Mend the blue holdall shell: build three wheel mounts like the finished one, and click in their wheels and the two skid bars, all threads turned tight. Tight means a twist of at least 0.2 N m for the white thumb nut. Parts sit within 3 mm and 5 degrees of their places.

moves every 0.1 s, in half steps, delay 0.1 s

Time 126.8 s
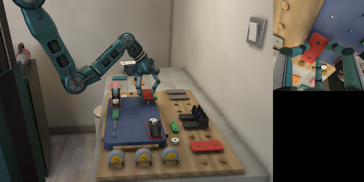C523 R508607492502600501400502493050t500464653i527516652m473516652e438583465

R500510496499500498500
R500516500
R500522500
R500528500
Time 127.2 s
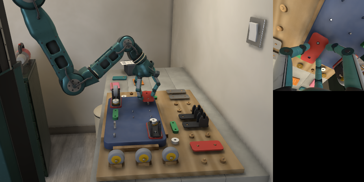C523 R508610491503600501400503493050t500464653i527516652m473516652e436583464

R500532500
R500524500
R500512500
R500504500
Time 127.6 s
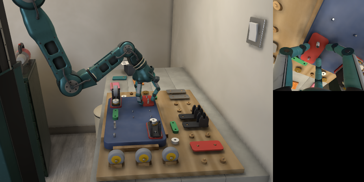C523 R508615491503600501400503493050t500464653i527516652m473516652e434584463

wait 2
Rt500505499i498499499m502499499
Rt500501499i503501500m498501499
Rt500496500i508504501m493504500
Rt500494500i509505501m491505501
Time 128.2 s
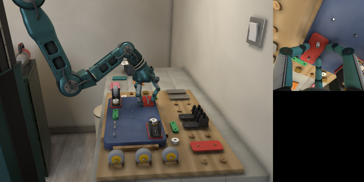C523 R508615491503600501400503493051t500464652i528516652m472516652e434584463

Rt500493501
Rt500495500
Rt500496500
Rt500498500
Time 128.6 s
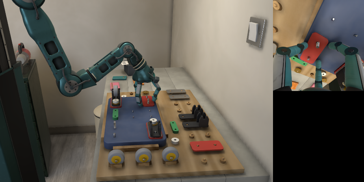C523 R508615491503600501400503493067t500457653i536521653m464521653e434584463

R500498500t500501500
R500496500
R502488499
R503478496t500501500
R513466482500504500500
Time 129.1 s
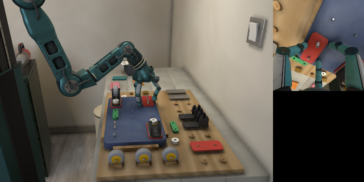C523 R508615491503600501400503493068t500457653i536521653m464521653e434584463

R528456455501508502500
R547462427501514502500
R565476401498518501500
R574490385498522501500
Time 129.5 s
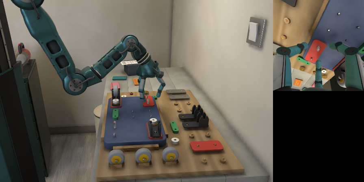C523 R514607482503600501400503499067t500458653i536521653m464521653e440582463

R576496379501522502500
R576500379500522500500
R576500379498524501500
R576500379498524501500
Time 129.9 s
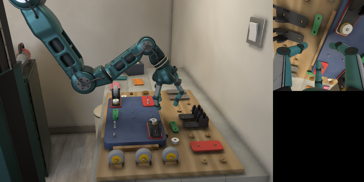C523 R530606458501600501401501514067t500458653i536521653m464521653e453578456

R574500380497524499500
R574502380499524498500
R572504381499524498500
R566514391500520500500
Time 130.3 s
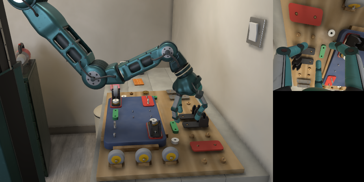C523 R545606433500600500405500531067t500458653i536521653m464521653e466569446

R560528409497516499500
R544534435499512498500
R525530466
R511520487
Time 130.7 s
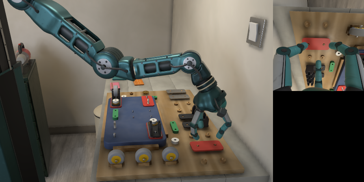C523 R558611413499600501410499543067t500458653i536521653m464521653e478555437

R504510498
hold
hold
hold
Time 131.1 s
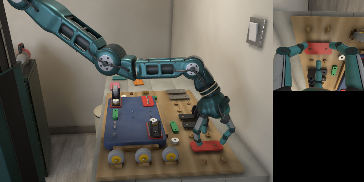C523 R559613411500600501410500543067t500458653i536521653m464521653e479553436

hold
hold
R498508501498502501500
R498518501
R501528502
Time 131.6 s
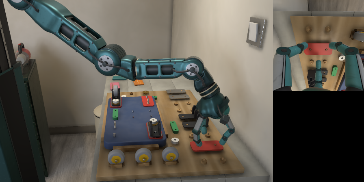C523 R559614412500600500410500544067t500458653i536521653m464521653e479554436

R501530502500502500500
R500524500
R500516500
R500508500
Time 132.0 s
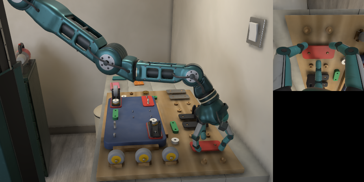C523 R559620412500600500411500545067t500458653i536521653m464521653e480553436

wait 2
Rt500503500i497498500m503498500
Rt500509500i493496500m508495500
Rt500512500i489494500m511494500
Rt500502499i498499499m503498499
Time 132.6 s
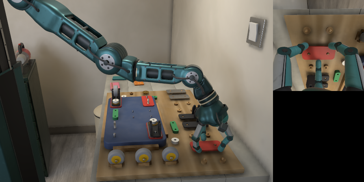C523 R559621412500600500411500545061t500461653i534519653m466519653e480553436

Rt500501499i495497498m505497498
Rt500501499
hold
hold
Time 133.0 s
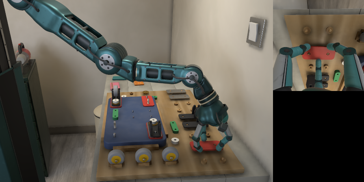C523 R559620412500600500411500545054t500466652i530517652m468519653e480553436

Rm506496498
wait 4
R500500500
R500498500
R500494500
R500488500
R502484499
R500486500
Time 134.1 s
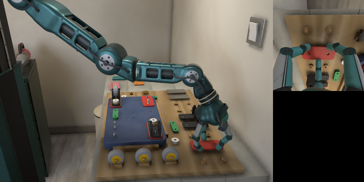C523 R559619412500600500411500545054t500466652i530517652m468519653e480553436

R500490500
hold
hold
hold
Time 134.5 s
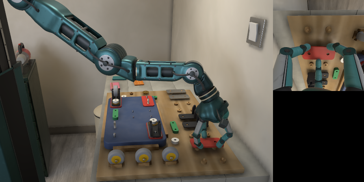C523 R559617412500600500411500545054t500466652i530517652m468519653e479553436

R500496500
R500486500e500486500
R500474500e500472500
R500460500e500460500
R500450500e500458500
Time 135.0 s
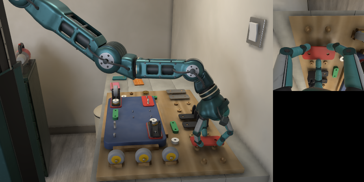C523 R559614412500600500411500545054t500466652i530517652m468519653e480551436

R500446500e498458501
R500452500e498460501
R498460501e500460500
R500462500e500458500
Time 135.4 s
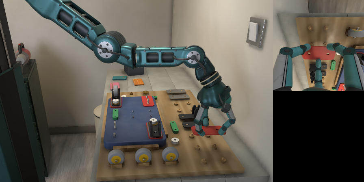C523 R559604412500600500411500545054t500466652i530517652m468519653e479542436

R500460500e500458500
R500458500e500458500
R500458500e500458500
R500458500e500458500
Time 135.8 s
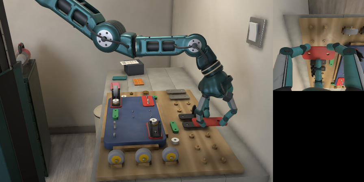C523 R559596412500600500411500545054t500466652i530517652m468519653e479533436

R500458500e500458500
R500458500e500458500
R500460500e500458500
R500468500e500458500
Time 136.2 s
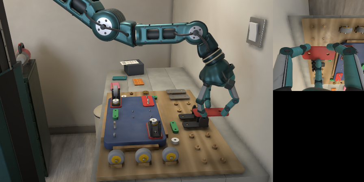C523 R559587412500600500411500545054t500466652i530517652m468519653e479525436

R500480500e500464500
hold
R500498500
hold
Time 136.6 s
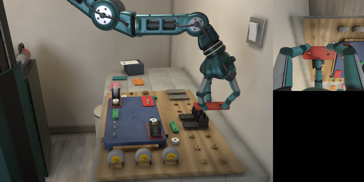C523 R559582412500600500411500545054t500466652i530517652m468519653e480518436

hold
hold
R496498500500502500500
R488500499500508500500
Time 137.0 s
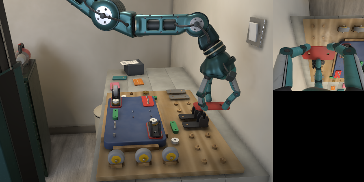C523 R559582412500600500411500545054t500466652i530517652m468519653e480518436

R473506501500518500500
R461512503500526500500
R442518506500538500500
R429522507500548500500
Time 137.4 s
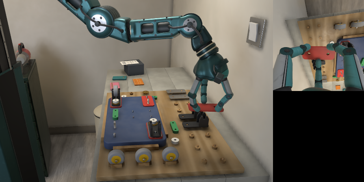C523 R553584412500600500418500558054t500466652i530517652m468519653e475524438

R417524511500554500500
R414522513501554502500
R410522514501554502500
R409522517499556503500
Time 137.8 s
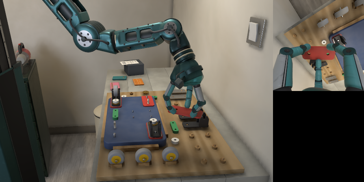C523 R536589414501600500446500584054t500466652i530517652m468519653e463535442

R407522521499556503500
R408520523501556502500
R406522528501556502500
R406522532501556502500
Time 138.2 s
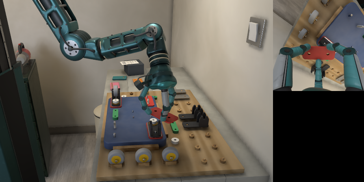C523 R516593418501600500483500599054t500466652i530517652m468519653e450544446

R407524534501554502500
R408526536501554502500
R417530536502550504500
R427534533502544504500
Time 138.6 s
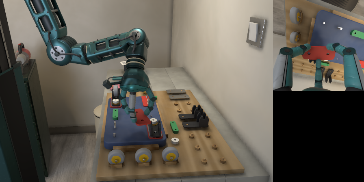C523 R497598425501600500523500597054t500466652i530517652m468519653e437549450

R444534528501532502500
R463532520501522502500
R481524510501512502500
R491516505
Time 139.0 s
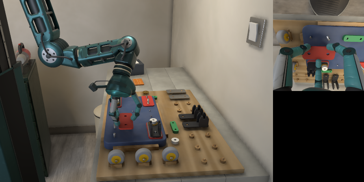C523 R486605430501600500543500590054t500466652i530517652m468519653e428551452

hold
R500502500
R500500500
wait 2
R475502500499500498500
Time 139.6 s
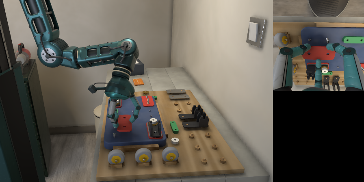C523 R486606430500600500544500590054t500466652i530517652m468519653e428551452

R453506498500500496500
R451506497500500496500
R465502498
R481504499
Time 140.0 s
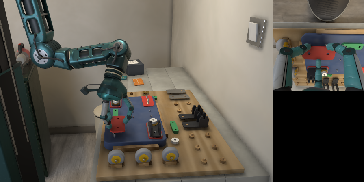C523 R479607430502600500543499590054t500466652i530517652m468519653e420552452

R495512498
R502518499
R503522501
R500528500
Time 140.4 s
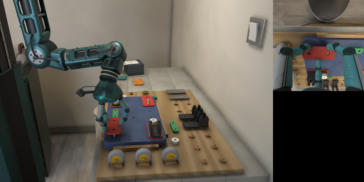C523 R477609430502600500543499590054t500466652i530517652m468519653e417552453

R498530501499498498500
R500524500
R500514500
hold
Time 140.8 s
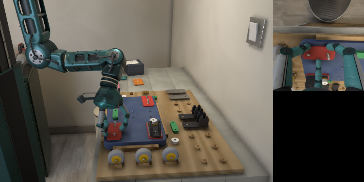C523 R477615430503600500543499590054t500466652i530517652m468519653e417552453

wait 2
Rt500499500i499499500m504498499
Rt500496500i502501500m500500499
Rt500494501i505503501m497502500
R500500500t500494500i506503500
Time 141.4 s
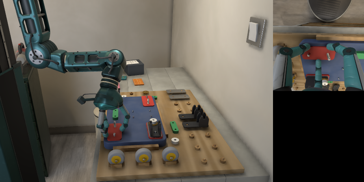C523 R477615430503600500543499590056t500464652i531518652m468519652e417552453

Rt500496500
Ri502501500m497502501
Rm499501500
hold
R500498500
R500494500
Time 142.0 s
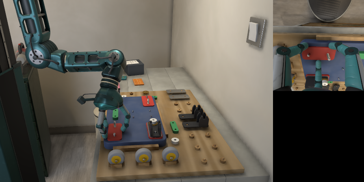C523 R477615430503600499543499590066t500459652i536521652m464521653e417552453

R500484500500502500500
R504472503499504498500
R520454512499516485500
R541444526502532470500
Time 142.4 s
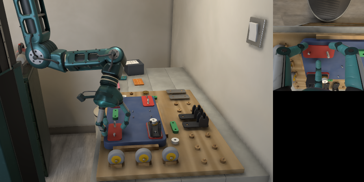C523 R477612430504600499544499590066t500459652i536521652m464521652e417552453

R574446544510550451500
R601458561518560440500
R616466576528564442500
R616470585537562451500
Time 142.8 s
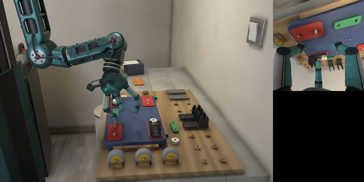C523 R492601438534594499566477571066t500459652i536521652m464521652e418552453

R610470595545560465500
R599470603551560477500
R579470617557564492500
R557470626563568502500
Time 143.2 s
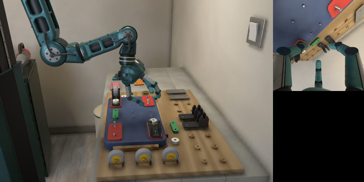C523 R515595458559581502578443525066t500459652i536521652m464521652e430550455

R544468628566570512500
R535468624562572519500
R521470611554574532500
R503474598546574543500
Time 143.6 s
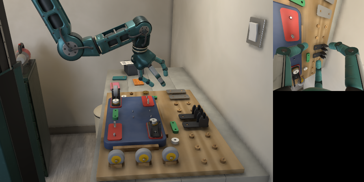C523 R525588484556582508577451460066t500459652i536521652m464521652e443547459

R486480580534576554500
R474484562522576561500
R474484548509578563500
R488480541501582556500
